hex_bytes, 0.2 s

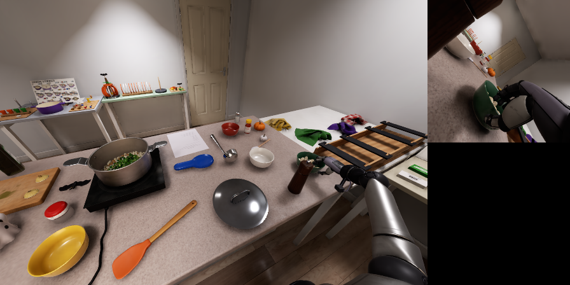R 497 497 485, -7 86 50, -24 -50 83, 30, tips 13 18 105, 18 60 105, 3 61 105, -11 61 102. Base. Head -24 35. Camera 1467, 0 58 81, 100 0 0

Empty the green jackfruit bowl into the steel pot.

7FB7EA87D800800800A10800800800800800800800800800800800800800800800800800
